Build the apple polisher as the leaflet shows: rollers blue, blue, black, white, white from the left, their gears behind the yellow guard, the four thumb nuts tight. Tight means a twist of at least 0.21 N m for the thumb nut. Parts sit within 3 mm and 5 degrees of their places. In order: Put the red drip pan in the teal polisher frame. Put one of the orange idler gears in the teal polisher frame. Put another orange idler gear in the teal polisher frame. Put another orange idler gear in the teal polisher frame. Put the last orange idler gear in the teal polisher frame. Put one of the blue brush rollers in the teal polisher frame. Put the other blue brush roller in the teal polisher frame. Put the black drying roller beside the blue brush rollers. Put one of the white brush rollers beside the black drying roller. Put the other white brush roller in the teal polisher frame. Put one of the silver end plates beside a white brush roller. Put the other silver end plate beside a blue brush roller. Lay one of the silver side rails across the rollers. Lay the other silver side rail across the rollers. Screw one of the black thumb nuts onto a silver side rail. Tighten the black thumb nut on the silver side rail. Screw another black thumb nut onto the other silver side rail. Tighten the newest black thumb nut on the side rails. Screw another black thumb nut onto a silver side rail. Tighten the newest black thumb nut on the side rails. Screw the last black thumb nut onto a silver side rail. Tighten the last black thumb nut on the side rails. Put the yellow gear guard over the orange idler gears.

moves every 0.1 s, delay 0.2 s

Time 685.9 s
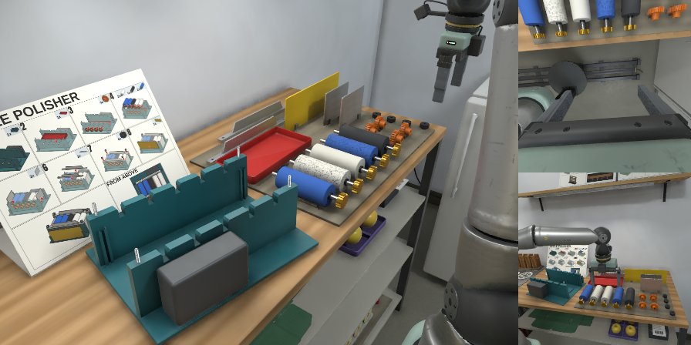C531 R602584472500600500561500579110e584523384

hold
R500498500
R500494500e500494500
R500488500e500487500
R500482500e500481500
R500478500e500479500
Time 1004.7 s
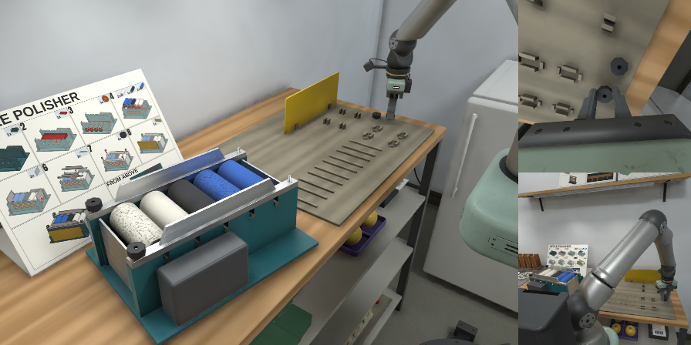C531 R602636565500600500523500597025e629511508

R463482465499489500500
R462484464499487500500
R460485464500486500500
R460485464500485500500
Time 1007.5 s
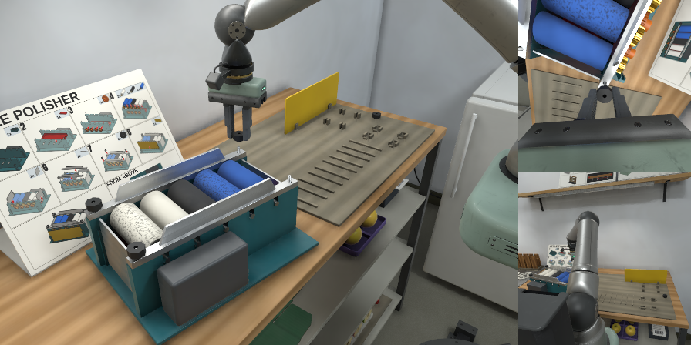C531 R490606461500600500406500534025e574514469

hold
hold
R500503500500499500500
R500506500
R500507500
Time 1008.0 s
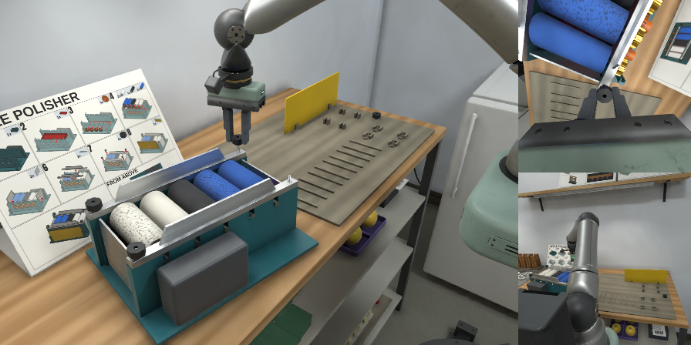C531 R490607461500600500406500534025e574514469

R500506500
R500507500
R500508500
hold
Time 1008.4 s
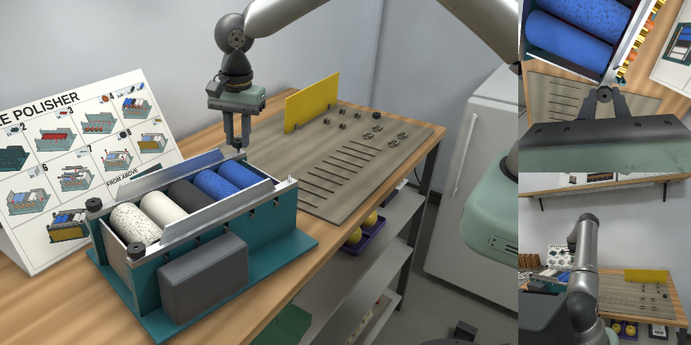C531 R490609461500600500406500533025e573515469

hold
hold
R499502499500524500500
R499502500500547500500
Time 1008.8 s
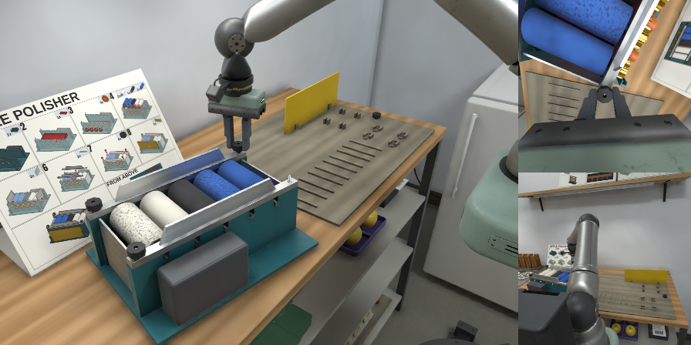C531 R490611461500600500406500533025e573516469

R499502500500554500500
R499502500500555500500e498496488
R499502500500556500500
R499502500500556500500
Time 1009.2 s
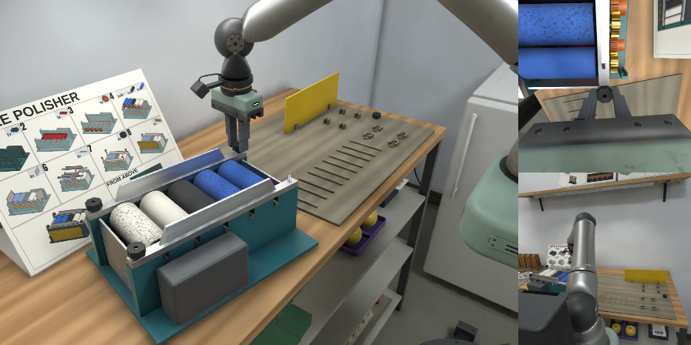C531 R490611461500600500445500583025e572513464

R499502500500556500500
R500502500500556500500
R500502500500555500500
R500501500500555500500
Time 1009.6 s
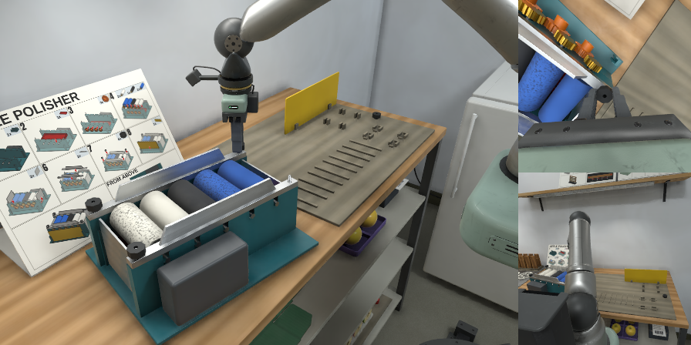C531 R490611461500600500526500597025e571511457

R500501500500556500500
R500501500500556500500
R500501500500555500500
R500501500500555500500
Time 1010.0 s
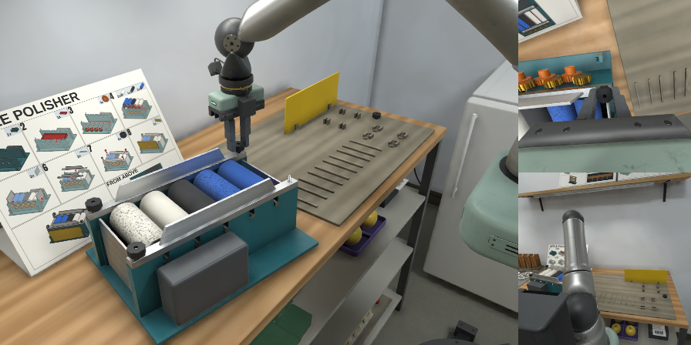C531 R490611461500600499589500545025e570510450

R500501499500555500500
R500501499500555499500
R500501499500555499500
R500501499500552500500e497502488
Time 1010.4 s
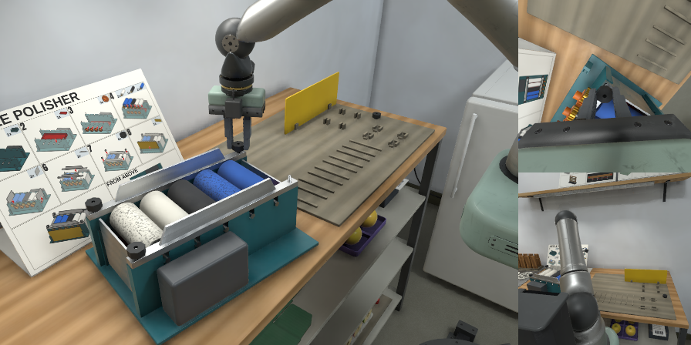C531 R491611461500600500594500465025e569510443

R500501499500532500500
R500501499500511500500
hold
hold
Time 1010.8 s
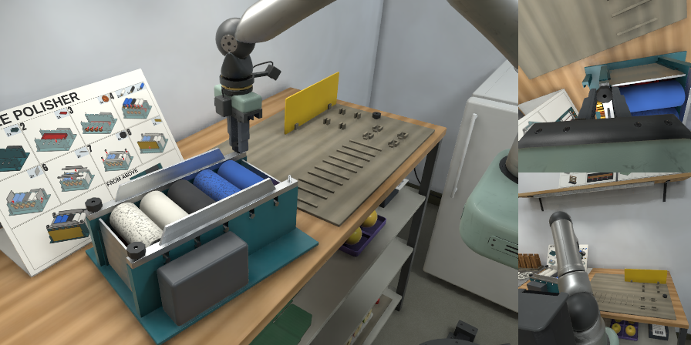C531 R491611461500600500557500418025e568511439

hold
hold
hold
R500501500500500499515
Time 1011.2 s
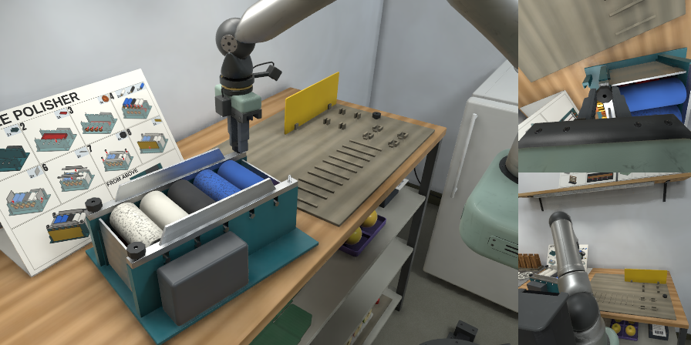C531 R491611461500600500557500418025e568511439

R500501500500500499508
hold
R500500500
R500500500500493500500
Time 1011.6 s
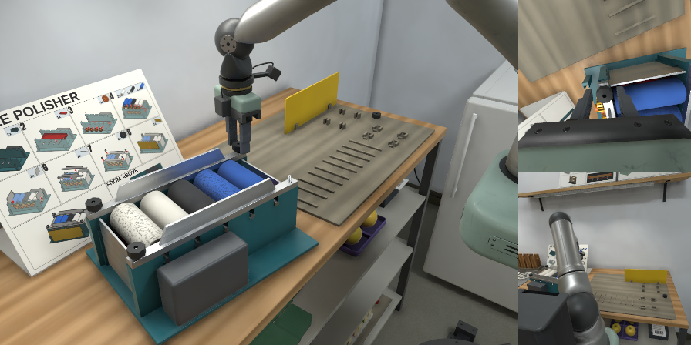C531 R491611461501600500557499418033e568511439

R500500500500472500500
R500500500500453501500
R500500500500446501500
R500499500500445500500
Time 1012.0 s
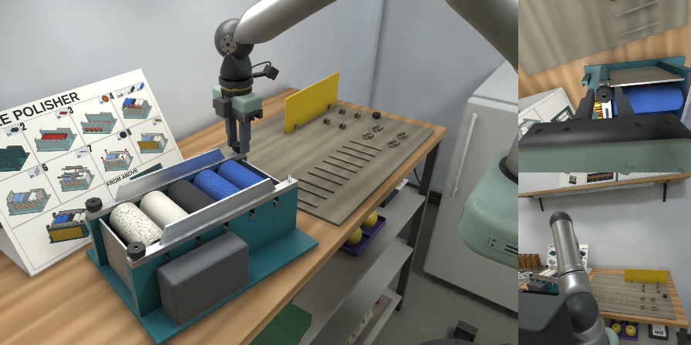C531 R491611461500600500578500437033e568510442

R499499500500445500500
R499500500500445500500
R500500500500445500500
R500500500500445500500
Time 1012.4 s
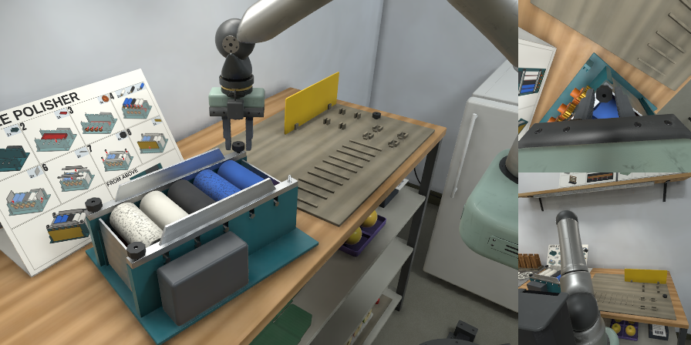C531 R490611461500600500599500516033e570510449

R500500501500446500500
R500500500500446499500
R500500500500445499500
R500501500499445500500
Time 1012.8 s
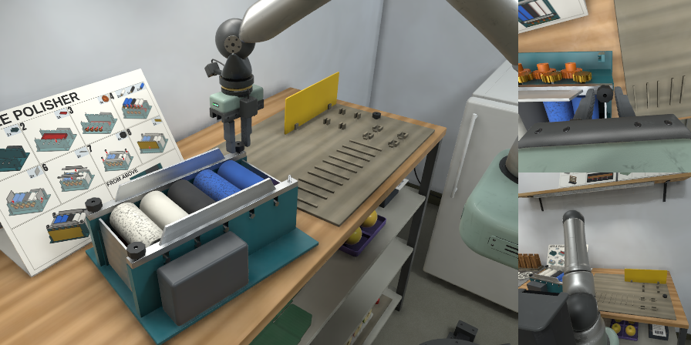C531 R490611461500600500555500584033e571511455

R500500500499445500500e503505520
R500500500500445500500
R500500500500445500500
R500501499500445500500
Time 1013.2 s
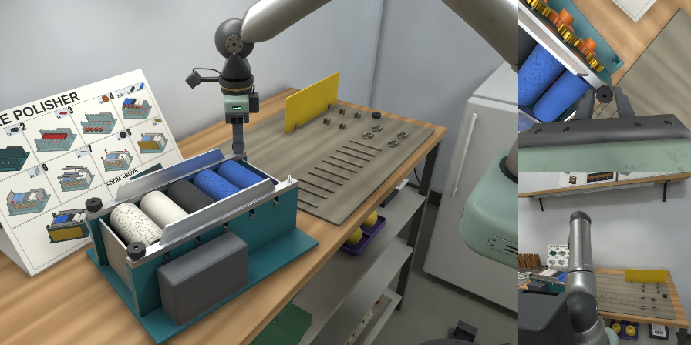C531 R490611461500600500474500597033e572513463

R500500500500446500500
R500500500500446500500
R500500500500445500500
R500500500500445500500
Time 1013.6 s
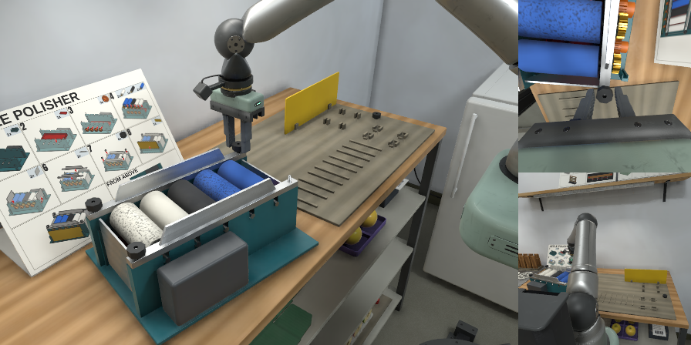C531 R490611461500600500411500546033e573516469

R500500500499445500500
R500500500499445500500e502511517
R500500500500446500500
R500501500500445500500
